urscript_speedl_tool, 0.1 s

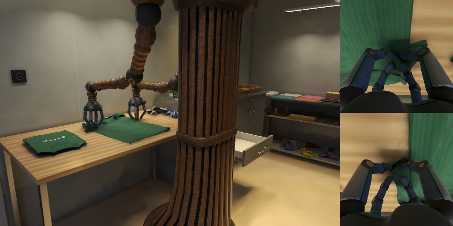R -278 486 1968, 0 100 0, -100 0 -2, 42, tips 0 -31 178, 31 0 178, 0 30 178, -31 0 178. L -566 481 1731, 0 100 0, 1 0 -100, 34, tips 0 28 178, 26 0 177, 0 -26 177, -26 0 177. Base. Camera 1319, 0 22 98, 100 0 0

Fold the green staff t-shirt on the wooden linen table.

speedl(in_tool([-0.001, -0.001, 0.031, 0.00, 0.00, 0.00]), a=5) # right
rq_move(198) # right
set_thumb([0.000, 0.000, 0.000]) # right
set_index([0.000, 0.000, 0.000]) # right
set_middle([0.000, 0.000, 0.000]) # right
set_ring([0.000, 0.000, 0.000]) # right
speedl(in_tool([-0.001, -0.003, 0.032, 0.00, 0.00, 0.00]), a=5) # left
rq_move(200) # left
set_thumb([0.000, 0.000, 0.000]) # left
set_index([0.000, 0.000, 0.000]) # left
set_middle([0.000, 0.000, 0.000]) # left
set_ring([0.000, 0.000, 0.000]) # left
set_base([0.000, 0.000, 0.00])
